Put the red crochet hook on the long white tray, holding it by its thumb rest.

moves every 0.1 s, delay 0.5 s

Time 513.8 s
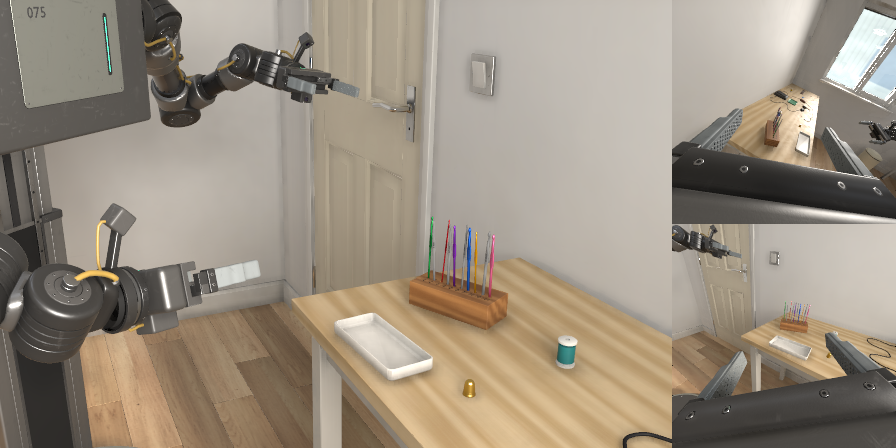C519 R470580442559515579578466448110e367541394 L504548605565511425427485434110e405565679

hold
R500497500 L500497500
R500491500e500491500 L500491500e500491500
R500481500e500482500 L500482500e500482500
R500474500e500475500 L500474500e500475501
R499472500e499474499 L499471500e502474502
R500474500e499476499 L500474500e501476501
R500476500e500477500 L500477500e500477500
R500480500e501478501 L500480500e499479499
R500486500e502481501 L500485500e497482497
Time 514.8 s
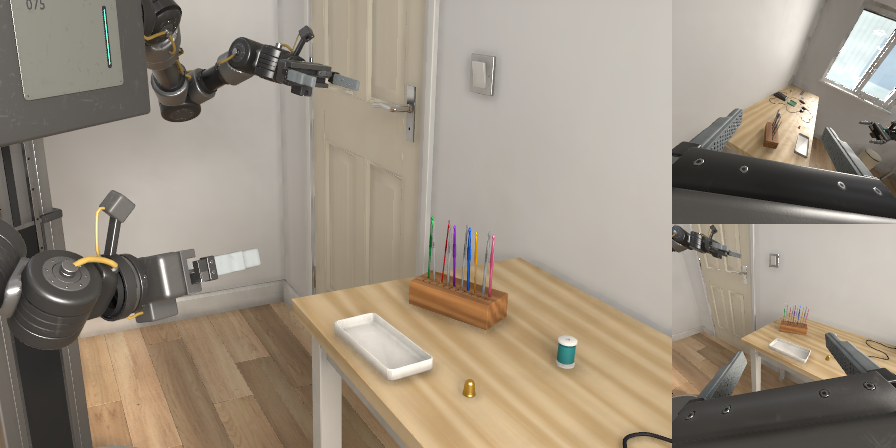C519 R470574442559515579578466448110e366535394 L504542605565511425427485434110e405559679

Re502490501
hold
hold
hold
hold
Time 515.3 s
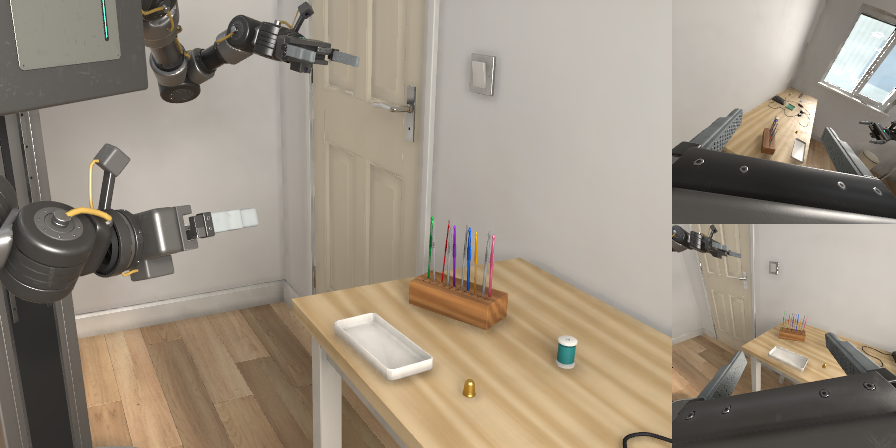C519 R470563442559515579578466448110e366524394 L504531605565511425427485434110e405548679

L507509494499497504489
L515519488497493508481
L523528481496490512500
L525532479496488514481
L526535476497487516500
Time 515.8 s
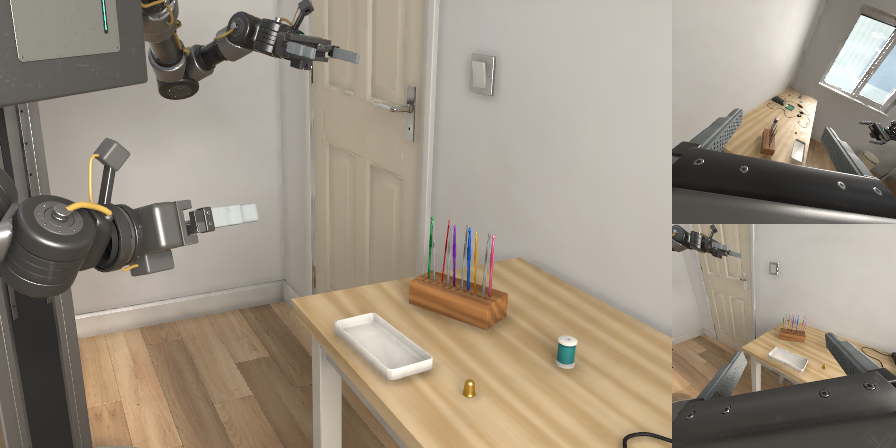C519 R470563442559515579578466448110e367523394 L504530605565511425427485434110e405547679

R500499500 L525536474498487517492
L524535472499486517500
L523536471500486516493
L522535469501485516500
L521534467503485515492
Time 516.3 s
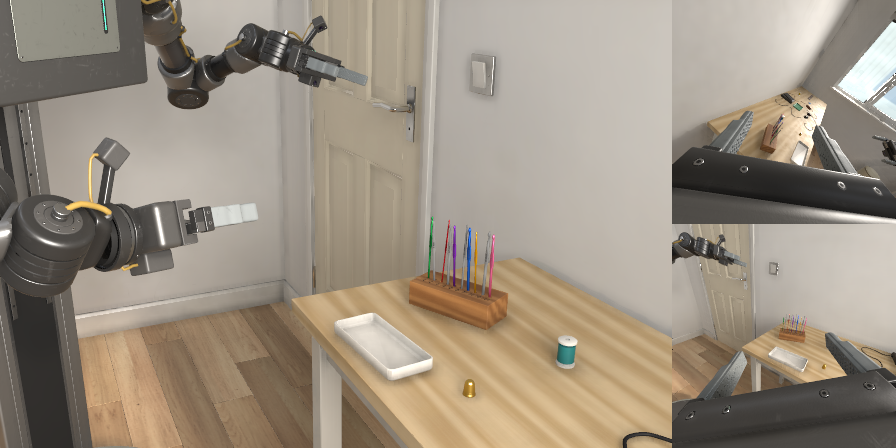C519 R470563442559515579578466448110e367523394 L514543597574521435443468424083e416554674

L519532465505484514500
L516530466506485513492
L513524470506486511500e550504457
L511519475506488508500e545502457
L509516477505489507492e535510442
